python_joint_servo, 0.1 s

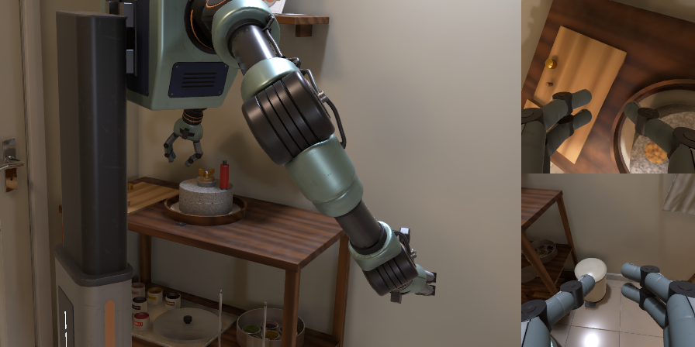R joints -50 65 95 1 30 126, 356 -411 988, 72 51 -47, 61 -79 7, 27, tips 0 -22 145, 12 21 147, -12 21 146. L joints -18 59 104 33 -87 154, 345 573 1001, -4 42 -91, 75 -58 -30, 33, tips 0 25 145, 12 -25 147, -12 -25 147. Torso joints 904. Base. Camera -490 -1220 1490, 52 82 -26, 85 -52 5
right.servo_j([-0.874, 1.129, 1.654, 0.015, 0.525, 2.196])
right.gripper.move(0.027)
right.move_thumb(0.000, -0.022, 0.145)
right.move_index(0.012, 0.021, 0.147)
right.move_middle(-0.012, 0.021, 0.146)
left.servo_j([-0.316, 1.038, 1.808, 0.569, -1.520, 2.692])
left.gripper.move(0.033)
left.move_thumb(0.000, 0.025, 0.145)
left.move_index(0.012, -0.025, 0.147)
left.move_middle(-0.012, -0.025, 0.147)
torso.move(0.904)
base.move(0.000, 0.000, 0.000)

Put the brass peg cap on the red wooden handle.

right.servo_j([-0.874, 1.129, 1.654, 0.014, 0.524, 2.196])
right.move_thumb(0.000, -0.022, 0.146)
right.move_index(0.012, 0.021, 0.146)
right.move_middle(-0.012, 0.022, 0.146)
left.servo_j([-0.316, 1.057, 1.664, 0.591, -1.498, 2.716])
left.move_thumb(0.000, 0.026, 0.145)
